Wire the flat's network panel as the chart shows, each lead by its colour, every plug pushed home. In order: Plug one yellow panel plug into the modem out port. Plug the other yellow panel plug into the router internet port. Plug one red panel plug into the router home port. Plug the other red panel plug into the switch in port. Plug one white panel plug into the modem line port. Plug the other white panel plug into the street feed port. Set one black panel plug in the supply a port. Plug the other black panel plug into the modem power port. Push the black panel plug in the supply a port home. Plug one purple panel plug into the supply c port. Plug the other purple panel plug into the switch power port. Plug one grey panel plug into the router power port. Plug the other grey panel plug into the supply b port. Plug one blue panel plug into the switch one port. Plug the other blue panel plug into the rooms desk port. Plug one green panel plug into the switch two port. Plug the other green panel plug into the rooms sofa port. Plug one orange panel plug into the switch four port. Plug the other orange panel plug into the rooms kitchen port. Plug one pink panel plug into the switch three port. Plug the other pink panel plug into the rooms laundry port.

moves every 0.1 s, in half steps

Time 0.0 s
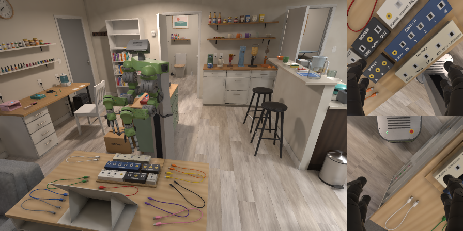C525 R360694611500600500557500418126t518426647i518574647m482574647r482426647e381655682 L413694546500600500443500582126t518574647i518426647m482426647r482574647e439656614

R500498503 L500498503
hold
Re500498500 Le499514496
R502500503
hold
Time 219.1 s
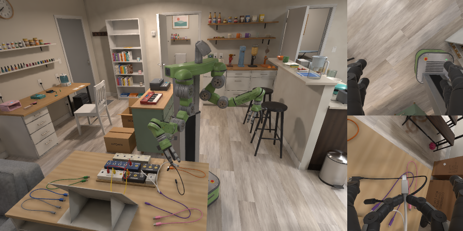C525 R489688490541579455522443421126t518417642i518582643m482508644r482490645e498672577 L670696638500600500422500438126t518574647i518426647m482426647r482574647e602661660

R437466528477484561500
R427482535483480562500
R419498541487478561500
R413518547495472558500
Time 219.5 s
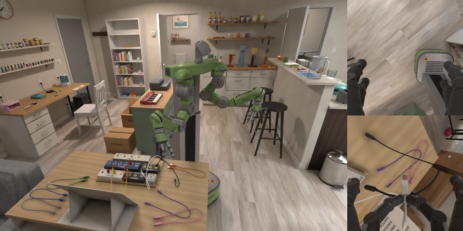C525 R473686497513585448557451434126t518417642i518582643m482508644r482490645e499676582 L670696638500600500422500438126t518574647i518426647m482426647r482574647e602661660

R412536553501466556500
R416550555507460551500
R422562553511454546500
R433572548514448540500
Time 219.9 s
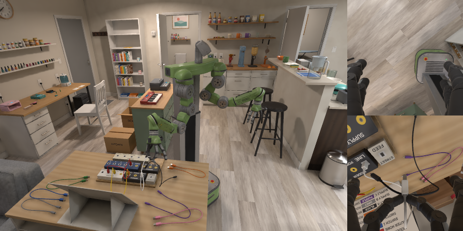C525 R456697507498589454586479455126t518417642i518582643m482508644r482490644e499682586 L670696638500600500422500438126t518574647i518426647m482426647r482574647e602661660

R448578540513446532500
R465582527511458522500e501534512
R482584516508474514500
R493578507503488508500
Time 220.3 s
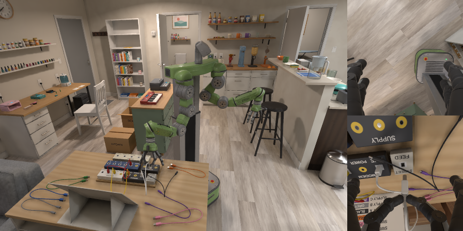C525 R450714512497591459597494478126t518417642i518582643m482508644r482490644e499688588 L670696638500600500422500438126t518574647i518426647m482426647r482574647e602661660

R500566503
R501552502
R501536502500500500500
R500518503
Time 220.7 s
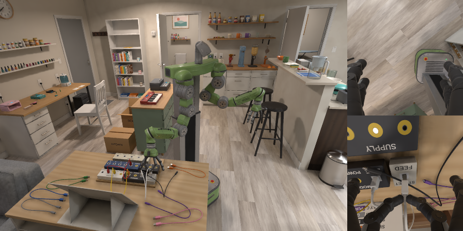C525 R450724512497591459598494479126t518417642i518582643m482508644r482490644e502691591 L670696638500600500422500438126t518574647i518426647m482426647r482574647e602661660

hold
hold
hold
hold
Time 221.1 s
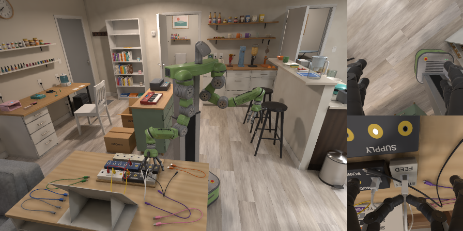C525 R450724512496591459598494479126t518417642i518582643m482508644r482490644e502691591 L670696638500600500422500438126t518574647i518426647m482426647r482574647e602661660

hold
hold
hold
hold
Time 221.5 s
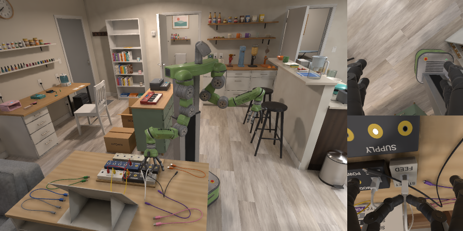C525 R450724512496591459598494479126t518417642i518582643m482508644r482490644e502691591 L670696638500600500422500438126t518574647i518426647m482426647r482574647e602661660

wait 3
Rt500499499r500515492
Rt500486491r500516491
Rt500485490
hold
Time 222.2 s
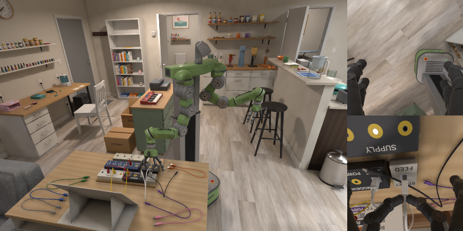C525 R450724512496591459598494479126t518403634i518582643m482508644r482490644e502691591 L670696638500600500422500438126t518574647i518426647m482426647r482574647e602661660

Rr500516490
hold
Rr500517490
hold
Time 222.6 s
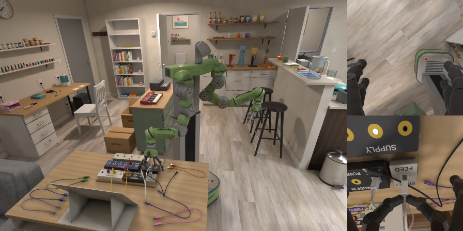C525 R450724512496591459598494479126t518402632i518582643m482508644r482490644e502691591 L670696638500600500422500438126t518574647i518426647m482426647r482574647e602661660

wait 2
R500500500496500501500
R500500500492500503500
R501502502489500505500
R501504504485500506500
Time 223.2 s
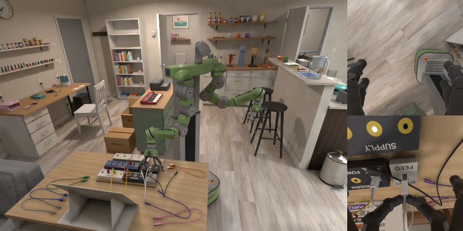C525 R450724512495589455598495479126t518402632i518582643m482508644r482490644e503692593 L670696638500600500422500438126t518574647i518426647m482426647r482574647e602661660

R501504504481500508500
R500502503478502511500
R501504502479502508500
R500504500480500507500
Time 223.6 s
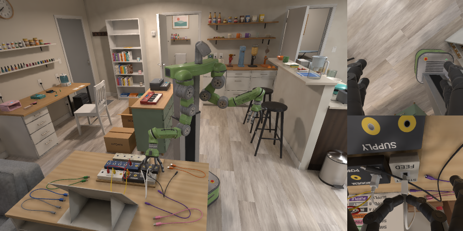C525 R450725512490582443598498479126t518401632i518582643m482508644r482490644e509694599 L670696638500600500422500438126t518574647i518426647m482426647r482574647e602661660

R500504500485500506500
R500504503489500505500
hold
R498498501
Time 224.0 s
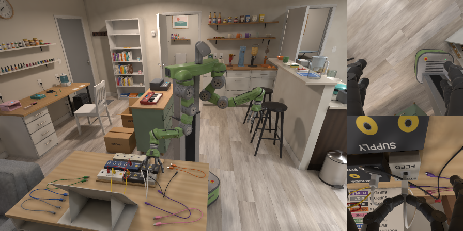C525 R450725512487576437598500479126t518401632i518582643m482508644r482490644e513695602 L670696638500600500422500438126t518574647i518426647m482426647r482574647e602661660

hold
hold
hold
hold
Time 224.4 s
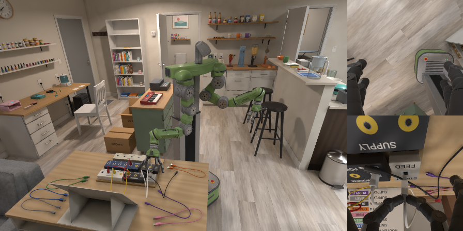C525 R450725512487576437598500479126t518401632i518582643m482508644r482490644e512695602 L670696638500600500422500438126t518574647i518426647m482426647r482574647e602661660

hold
hold
R501502502498496501500
R501502502496490501500
R501504502494486502500
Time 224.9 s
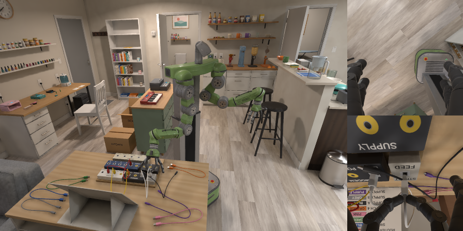C525 R450726512489575435599500484126t518401632i518582643m482508644r482490644e513695602 L670696638500600500422500438126t518574647i518426647m482426647r482574647e602661660

R498504501494486502500
R498504501
R500504500500496500500
R501506502
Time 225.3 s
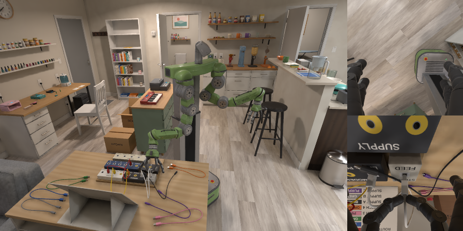C525 R450727511493574433599500489126t518401632i518582643m482508644r482490644e512695602 L670696638500600500422500438126t518574647i518426647m482426647r482574647e602661660

R501508502
R500508503
R501512502
R501514502
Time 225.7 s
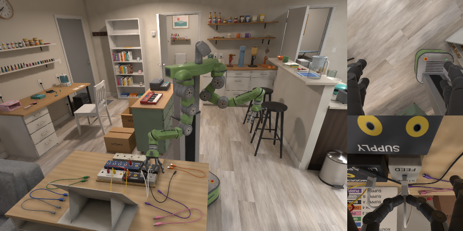C525 R450727512492574433599501489126t518401632i518582643m482508644r482490643e512695602 L670696638500600500422500438126t518574647i518426647m482426647r482574647e602661660

R501516502
hold
R500516500
hold
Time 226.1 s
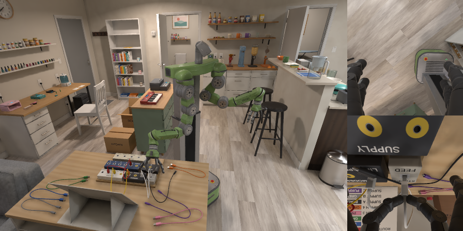C525 R450728512492573432599501489126t518401632i518582643m482508644r482490643e513695602 L670696638500600500422500438126t518574647i518426647m482426647r482574647e602661660

hold
hold
R500512500503504498500
R500508500503508498500
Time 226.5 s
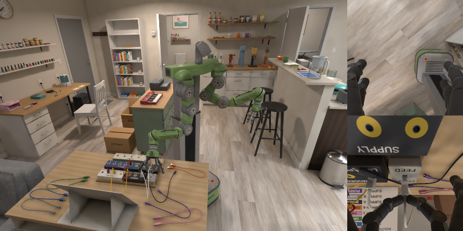C525 R450728512491573433599500488126t518402632i518582643m482508644r482490643e513695602 L670696638500600500422500438126t518574647i518426647m482426647r482574647e602661660

R502508499503514498500
R503508498502514499500
R500510500503502500500
R497510502503486500500
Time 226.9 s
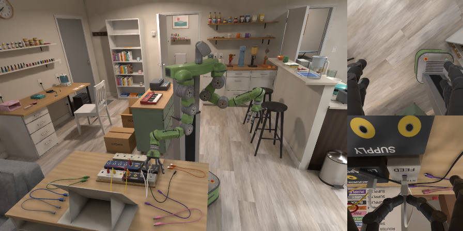C525 R450728512489574433599501484126t518402632i518582643m482508644r482490643e514695604 L670696638500600500422500438126t518574647i518426647m482426647r482574647e602661660

R495512503502480499500
R496512501502486499500
R500514500502498499500
R502514499503510498500
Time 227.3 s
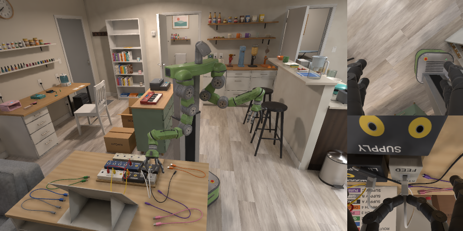C525 R450728512493573432600500490126t518401632i518582643m482508644r482490643e512695602 L670696638500600500422500438126t518574647i518426647m482426647r482574647e602661660

R503516500503510498500
hold
R500518500
hold
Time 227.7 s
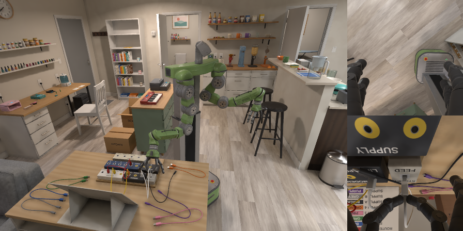C525 R450728512491573432599500487126t518401632i518582643m482508644r482490643e513695603 L670696638500600500422500438126t518574647i518426647m482426647r482574647e602661660

hold
hold
R500512500
R500506500
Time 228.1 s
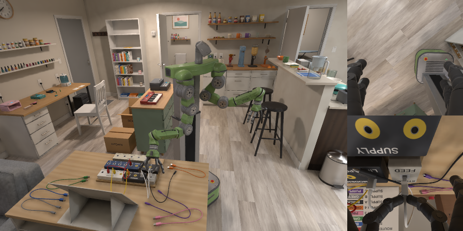C525 R450728512491573432599500487126t518401632i518582643m482508644r482490643e513695603 L670696638500600500422500438126t518574647i518426647m482426647r482574647e602661660

R500500497
R500494497
R499488498
R498484501
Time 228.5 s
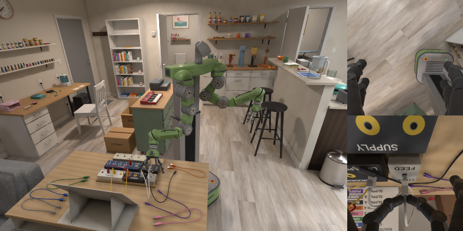C525 R450726511491574433599500487126t518401632i518582643m482508644r482490643e513695602 L670696638500600500422500438126t518574647i518426647m482426647r482574647e602661660

hold
hold
hold
hold
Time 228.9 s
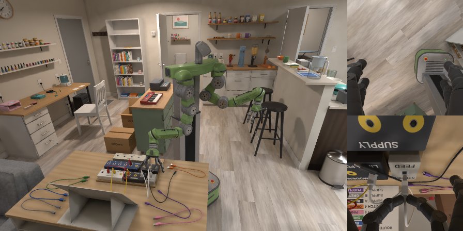C525 R450725512491574433599500487126t518401632i518582643m482508644r482490643e513695602 L670696638500600500422500438126t518574647i518426647m482426647r482574647e602661660

hold
hold
hold
R500500500
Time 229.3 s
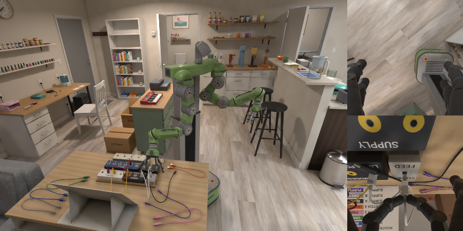C525 R450725512491574433599500487126t518401632i518582643m482508644r482490643e513695602 L670696638500600500422500438126t518574647i518426647m482426647r482574647e602661660

hold
hold
R498498501
hold
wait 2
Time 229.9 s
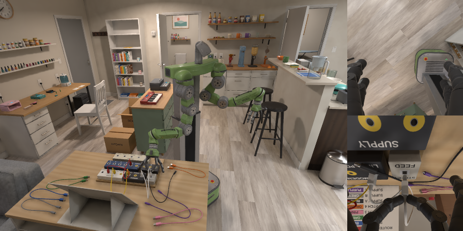C525 R450725511491574433599500487126t518401632i518582643m482508644r482490643e512695602 L670696638500600500422500438126t518574647i518426647m482426647r482574647e602661660

R500504500498500501500
R500506500498500504500
R500508503
R500506503498500501500
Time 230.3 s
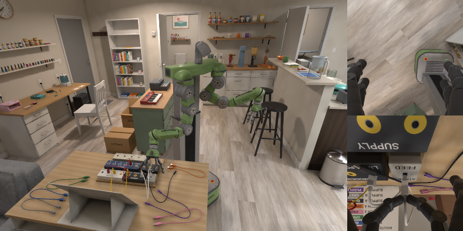C525 R450727511490573433599501487126t518401632i518582643m482508644r482490643e513695603 L670696638500600500422500438126t518574647i518426647m482426647r482574647e602661660

R498506501
R500506500
hold
R501504502
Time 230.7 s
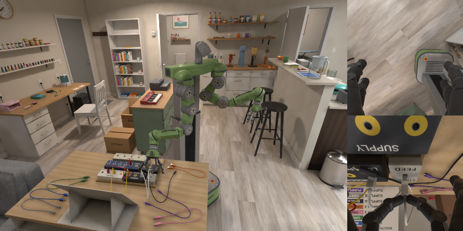C525 R450727511490573432599501487126t518401632i518582643m482508644r482490643e513695603 L670696638500600500422500438126t518574647i518426647m482426647r482574647e602661660

hold
hold
hold
hold
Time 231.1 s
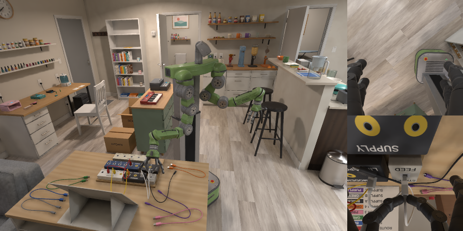C525 R450727511490573432599501487126t518401632i518582643m482508644r482490643e514695603 L670696638500600500422500438126t518574647i518426647m482426647r482574647e602661660

hold
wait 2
R498500501502500499500
R498496501504500499500
R498496501506500498500
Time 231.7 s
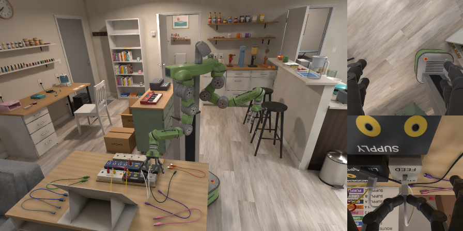C525 R450727512490574433599501487126t518401632i518582643m482508644r482490643e513695603 L670696638500600500422500438126t518574647i518426647m482426647r482574647e602661660

R497496500507500500500
R497496502
hold
hold
